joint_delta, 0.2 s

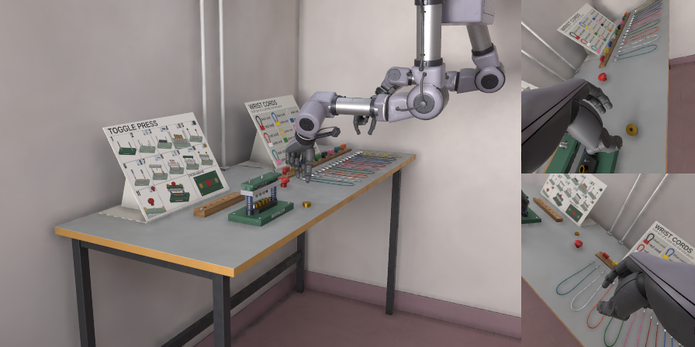R joints -23 22 119 31 -58 -5, 352 -299 182, -4 13 -99, 96 26 0, 13, tips 15 27 125, 22 67 126, 5 43 74, -11 40 66, -27 38 59. L joints -8 -8 99 22 -67 -55, 388 141 100, 0 -1 -100, -67 74 0, 52, tips 15 -13 124, 23 -80 125, 5 -80 126, -11 -40 66, -27 -37 59. Torso joints 674. Base. Camera -315 1648 496, 48 -85 -23, -87 -49 0

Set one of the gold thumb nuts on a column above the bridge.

R500500500501500500499t500500500i500500500m500500500r500500500l500500500 L530518408553513398500t500500500i500500500m500500500r500500500l500500500
